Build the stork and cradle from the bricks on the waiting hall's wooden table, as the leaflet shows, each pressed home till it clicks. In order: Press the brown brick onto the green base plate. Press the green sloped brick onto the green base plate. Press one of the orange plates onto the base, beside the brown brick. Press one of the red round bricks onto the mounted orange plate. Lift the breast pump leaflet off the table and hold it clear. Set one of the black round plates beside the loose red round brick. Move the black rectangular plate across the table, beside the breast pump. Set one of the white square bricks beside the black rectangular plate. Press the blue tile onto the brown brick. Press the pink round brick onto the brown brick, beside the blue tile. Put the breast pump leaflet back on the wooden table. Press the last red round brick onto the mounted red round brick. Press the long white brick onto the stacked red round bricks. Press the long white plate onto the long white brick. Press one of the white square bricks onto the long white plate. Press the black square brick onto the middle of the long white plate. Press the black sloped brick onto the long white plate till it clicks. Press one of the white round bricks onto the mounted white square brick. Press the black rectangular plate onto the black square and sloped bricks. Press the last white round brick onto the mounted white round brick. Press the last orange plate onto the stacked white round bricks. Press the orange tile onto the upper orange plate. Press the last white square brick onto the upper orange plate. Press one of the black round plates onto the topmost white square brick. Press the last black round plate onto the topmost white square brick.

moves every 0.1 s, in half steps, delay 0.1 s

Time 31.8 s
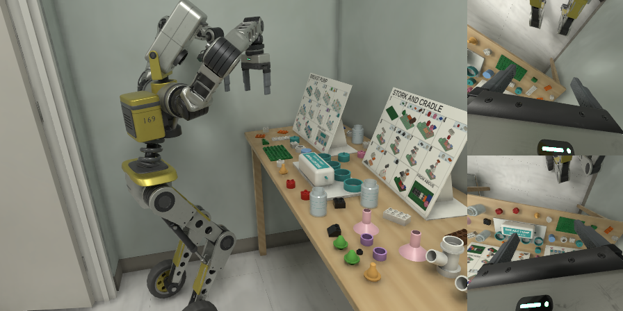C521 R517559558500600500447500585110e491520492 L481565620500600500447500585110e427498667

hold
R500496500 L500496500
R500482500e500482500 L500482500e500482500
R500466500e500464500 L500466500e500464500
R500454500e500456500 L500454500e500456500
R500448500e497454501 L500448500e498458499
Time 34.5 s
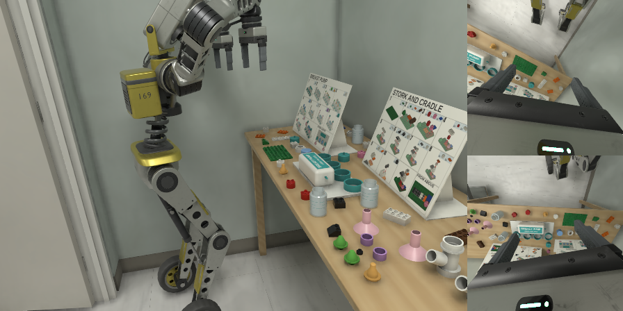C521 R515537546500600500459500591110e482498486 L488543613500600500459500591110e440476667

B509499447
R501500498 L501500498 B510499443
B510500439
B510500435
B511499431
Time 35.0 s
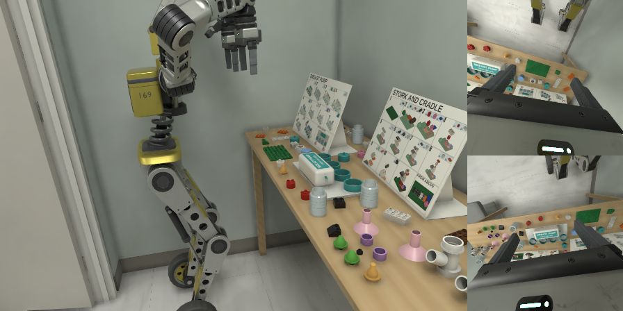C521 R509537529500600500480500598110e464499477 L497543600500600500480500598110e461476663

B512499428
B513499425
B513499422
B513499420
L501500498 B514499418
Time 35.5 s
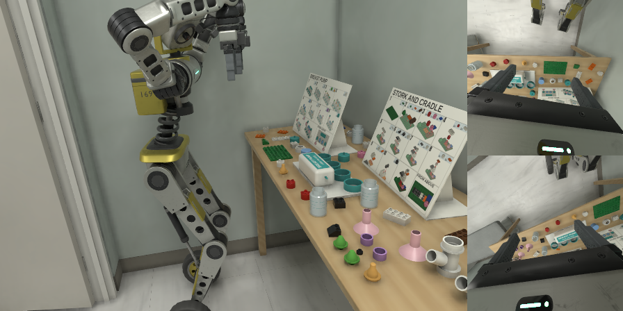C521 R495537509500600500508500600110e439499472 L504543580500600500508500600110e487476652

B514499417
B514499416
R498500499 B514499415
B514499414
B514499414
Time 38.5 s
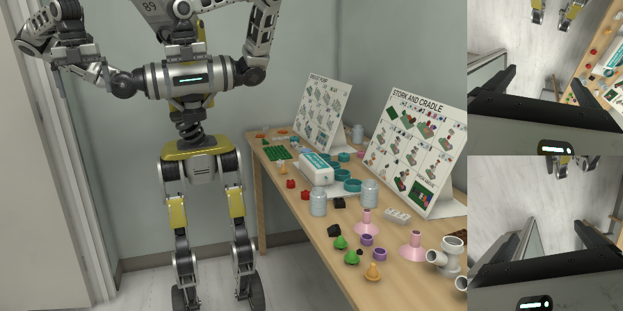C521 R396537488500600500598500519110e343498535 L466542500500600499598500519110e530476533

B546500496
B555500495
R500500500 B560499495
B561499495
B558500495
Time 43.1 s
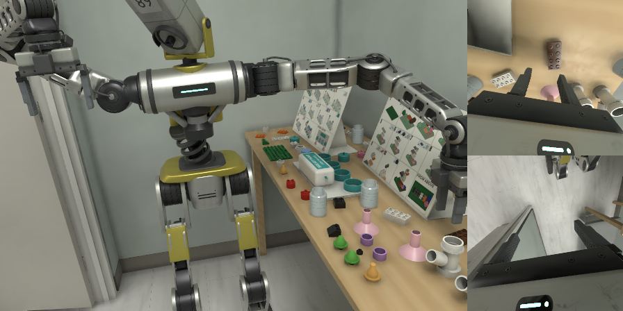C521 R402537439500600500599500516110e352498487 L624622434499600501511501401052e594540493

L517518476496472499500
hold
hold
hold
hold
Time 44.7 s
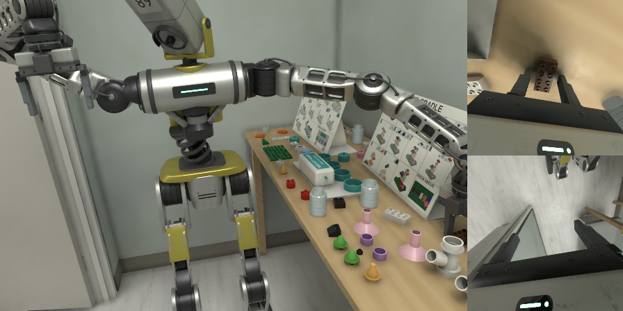C521 R402537439500600500599500516110e352498487 L628636430500600500533500405052e589550482

L500500500500500500460
L500500500500500500460
L500500500500500500490
L500500500500500500490
L500500500500500500490
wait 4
L497470503
L492440506500504500500
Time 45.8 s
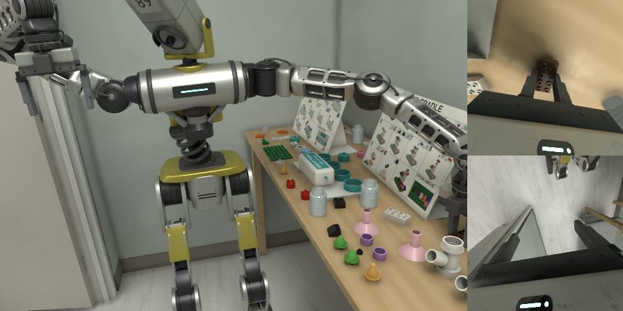C521 R402537439500600500599500516110e352498487 L628635430500600500533500405030e589550482

L476420509500512500500
L454418511502520501500
L425432516502524501500
L402454519500526500500
L390472519499526502500
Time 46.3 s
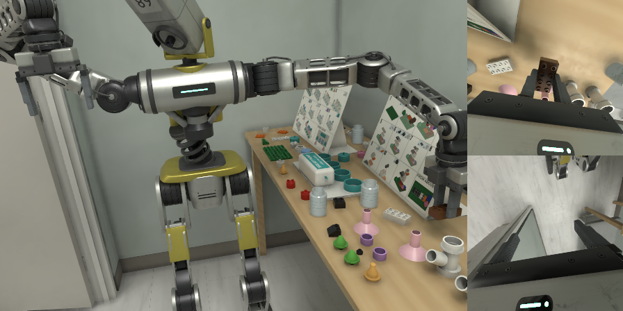C521 R402537439500600500599500516110e352498487 L615616433501600500517500402030e595538497

L385484519501526503500
L385488521502526501500
L383488519502526501500
L383488519501526503500
L385490519501526503500e498488493
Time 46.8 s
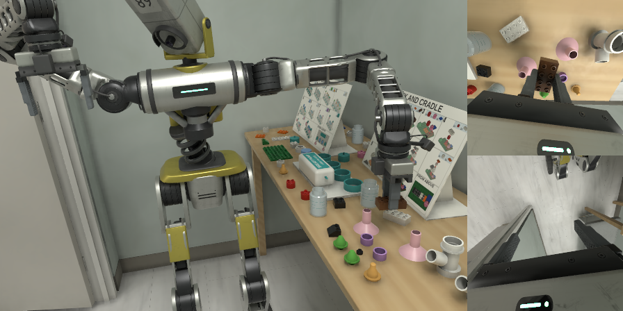C521 R402537439500600500599500516110e352498487 L584611438501600500493500400030e596538507

L390490519501524503500
L397490517499522502500
L413492514500520500500
L430494512502518501500
L444496510501514503500
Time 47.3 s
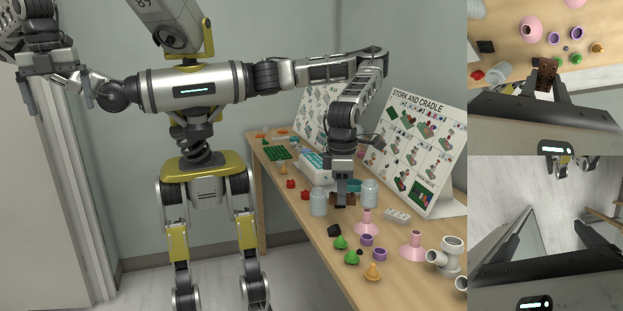C521 R402537439500600500599500516110e352498487 L557608443501600500472500404030e596535502

L455496508499510502500
L466496507500506500500
L475498504502506501500
L487498502
hold
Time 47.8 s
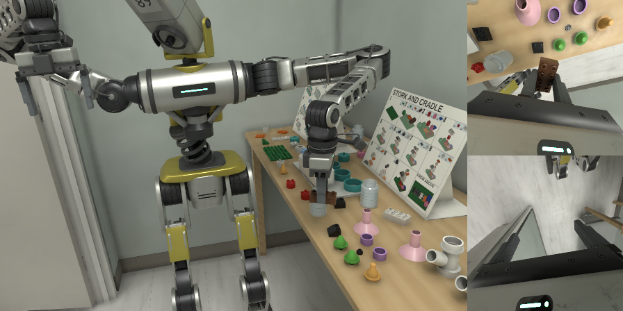C521 R402537439500600500599500516110e352498487 L547607445500600500464500407030e594534496

hold
L500500500
hold
B499500504
B499500510
B500500517
B501500523
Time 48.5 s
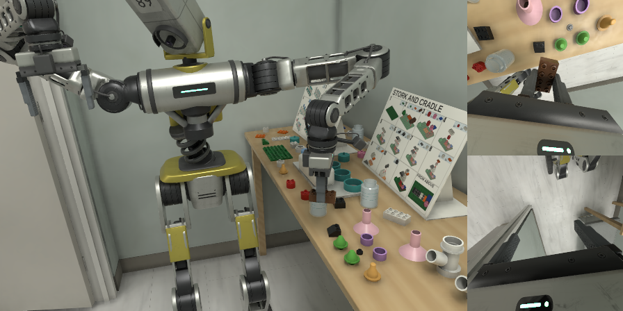C521 R403537438500600500598500518110e352498486 L548607446500600501466500406030e595534498

B500500530
B500500537
R502500501 L501500503 B500500544
B500500549
B500500554
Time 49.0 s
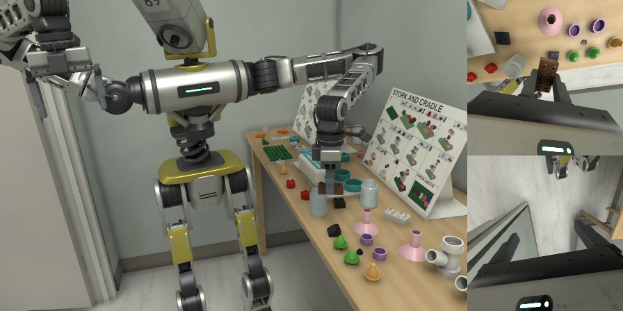C521 R414537431500600500596500530110e357498472 L556607457500600500478500403030e596534514

B500500560
B500500565
B500500569
B500500572
B500500576
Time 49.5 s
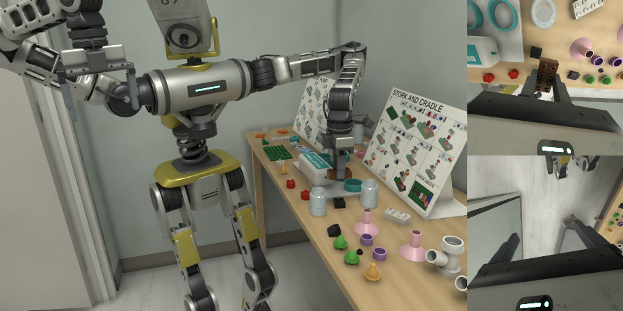C521 R435537421500600500586500551110e370498448 L568607479500600500501500400030e593534544

B500500579
B500500581
L499500502 B500500582
R502500501 B500500584
B500500584
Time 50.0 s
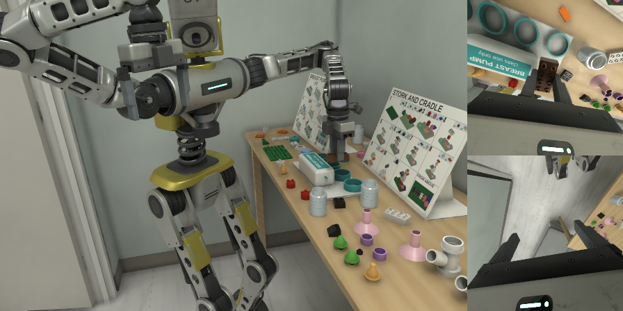C521 R465537417500600500567500574110e395498423 L574607512500600500530500405030e580534581

B500500584
B500500583
B500500582
B500500580
B500500578
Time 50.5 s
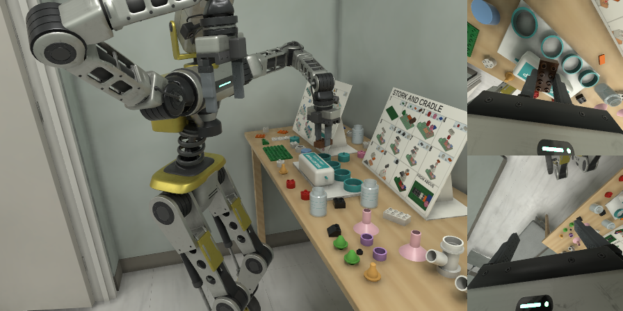C521 R497537422500600500541500591110e429498406 L571607546500600500559500419030e554534614

B500500575
B500500571
B500500567
R499500497 B500500563
B500500558
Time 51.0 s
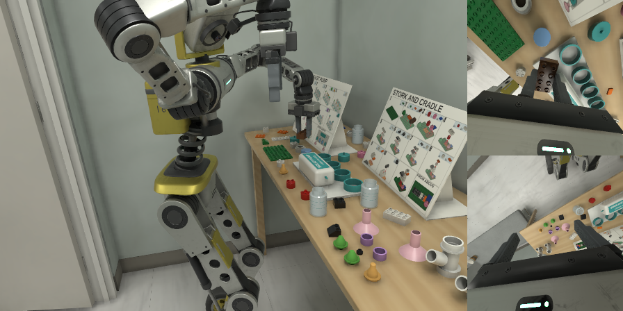C521 R522537434500600500514500599110e461498400 L559607574500600500579500438030e524534634

B500500552
B500500547
L503500499 B500500541
B500500534
B500500527
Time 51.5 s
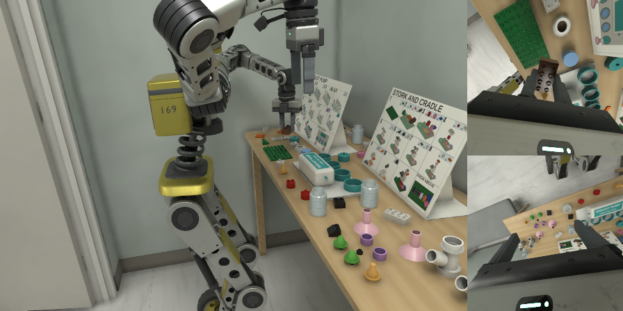C521 R537537447500600500494500600110e484498401 L546607591500600500589500455030e500534643

R498500499 B500500521
B500500514
L501500498 B500500507
hold
hold
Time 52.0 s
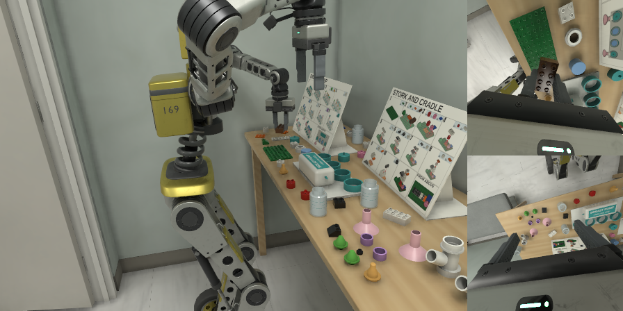C521 R542537452500600500487500599110e491498403 L541607596499600500592500461030e492534645

hold
L500504500500506500500
L499522496500538500500
L497542490500572500500
L498552489500588500500
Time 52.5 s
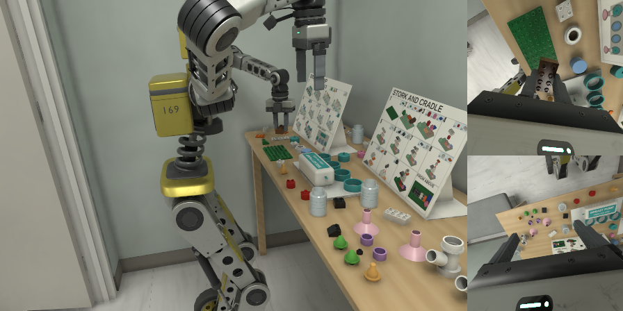C521 R542537452500600500487500599110e491498403 L541609596499600500587501450030e493534645

L496552488498590499500e522510493
L496552488498590499500e524506491
L496552486499584497500e522520493
L496548486501554498500e519528494
L496544488500522500500
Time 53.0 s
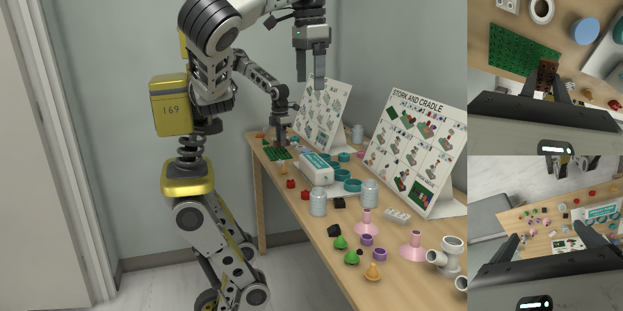C521 R542537452500600500487500599110e491498403 L540624592499600500522500403030e499538643

L496536488
L495526490
L498514495
hold
hold
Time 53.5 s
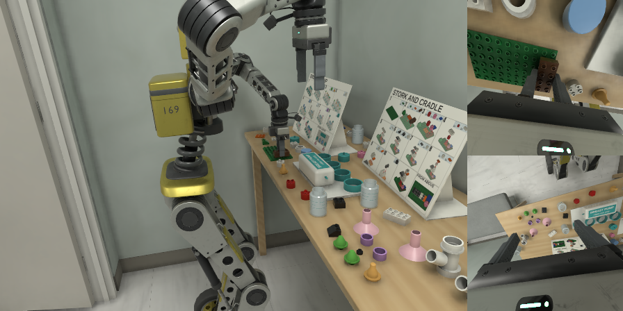C521 R542537452500600500487500599110e491498403 L539632590499600500513500401030e503542641

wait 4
L497500501
L497502503
L497502503
hold
hold
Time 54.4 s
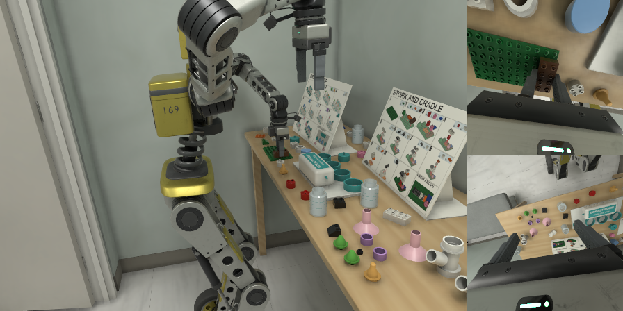C521 R542537452500600500487500599110e491498403 L538633590500600500513500401030e502542642

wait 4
L500504500
L500510500
L497514501
L495516502
L493522502499500502500
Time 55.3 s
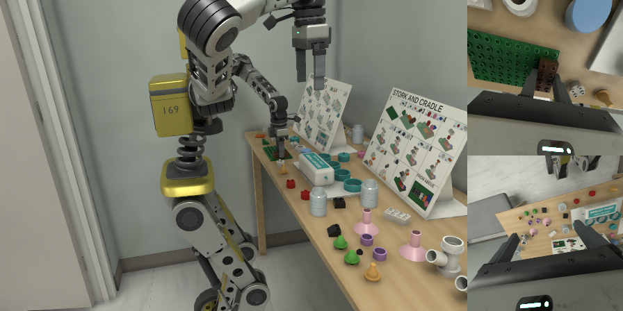C521 R542537452500600500487500599110e491498403 L538634590500600500513500401030e502543642

L492526504
L492524504
L492526504
hold
L492524504
L495514502
L498504499499500502500
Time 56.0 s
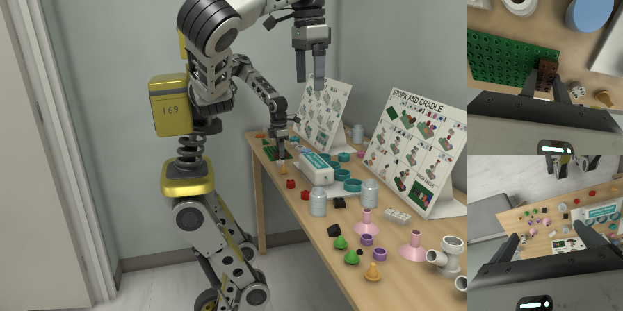C521 R542537451500600500487500599110e491498403 L538634590500600500513500401030e502543642

L498502499
hold
hold
L500502500
L500502500499500502516
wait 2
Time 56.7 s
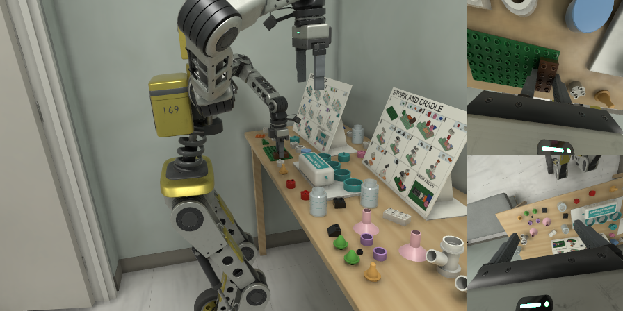C521 R542537452500600500487500599110e491498403 L538634590500600500513500401039e502544642

hold
hold
hold
L501470504500500500506
L499444515
L501448547501502498500
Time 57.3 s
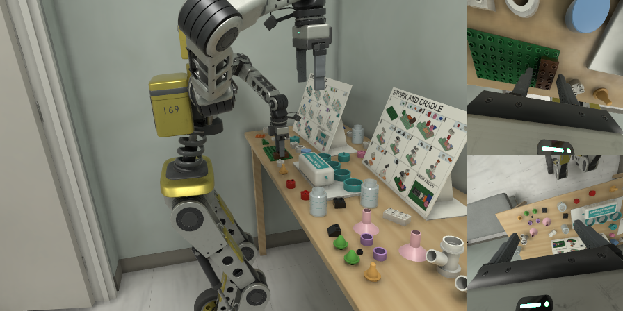C521 R542537452500600500487500599110e491498403 L538630591500600500513500401052e501543642

L498470584501502496500
L495492606501504492500
L488506614501504490500
L475506614501504490500
L468502612501504490500
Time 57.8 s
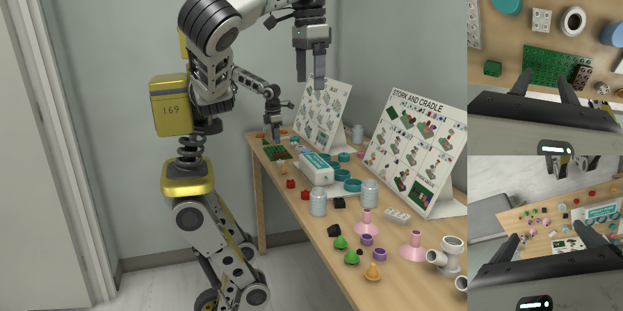C521 R542537452500600500487500599110e491498403 L536625616506600500510500401052e479541648

L463500599501504492500
L466500586503504492500
L473502567502504494500
L478504550501502496500
L488502528
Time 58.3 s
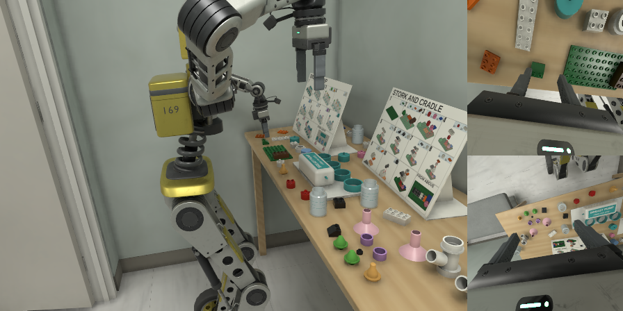C521 R542537452500600500487500599110e491498403 L528626639513599500507499400052e455543647

L497500509501500498500
hold
hold
hold
L499518502
L499534504
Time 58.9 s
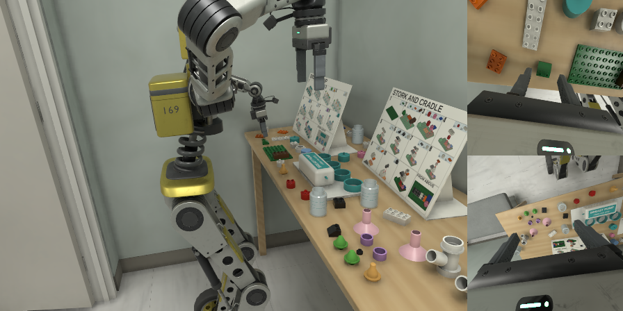C521 R542537452500600500487500599110e491498403 L527626641514599501507500400052e453543646

L499538504
L499534502
L500524500
L500514500
L500506500
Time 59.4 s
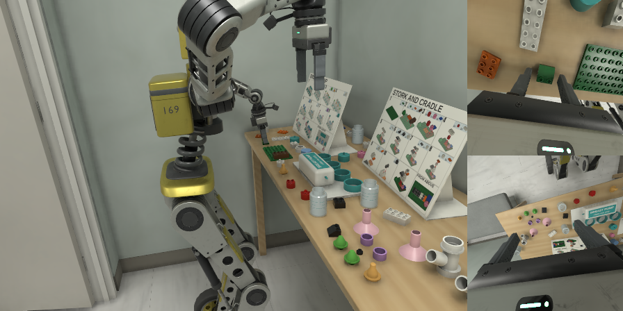C521 R542537452500600500487500599110e491498403 L526634642514599501507500400052e457543647

hold
hold
L500500500500500500460
L500500500500500500460
L500500500500500500460
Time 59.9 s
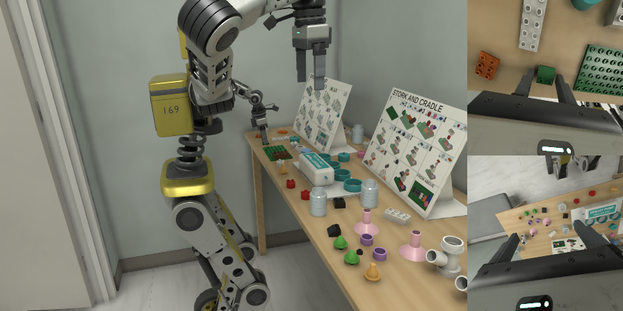C521 R542537452500600500487500599110e491498403 L526635642514599501507500400031e458543647

L500500500500500500490
L500500500500500500490
L500500500500500500490
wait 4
L501470498500508500500
L502444494500520500500
L509454480500546500500
L519482462500572500500
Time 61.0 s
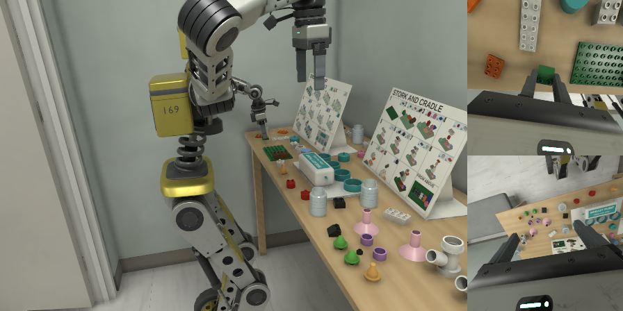C521 R542537452500600500487500599110e491498403 L527628641514599499495500400030e454543647

L522496455500576500500
L520500456500568500500
L514500465500554500500
L511500474500538500500
L506500487500520500500
